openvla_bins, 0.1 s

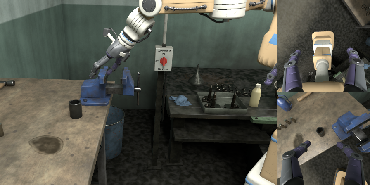R -133 -69 859, -59 62 51, 52 -19 83, 74, tips 0 -46 146, 0 45 147. L 401 -8 602, -3 90 43, -70 -32 64, 126, tips 0 75 146, 0 -74 147. Camera 1400, 3 -90 -43

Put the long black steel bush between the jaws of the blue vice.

122 132 132 133 115 126 149 128 128 128 128 128 128 128 128 128 128 128 128 255 128 128 128 128 128 128
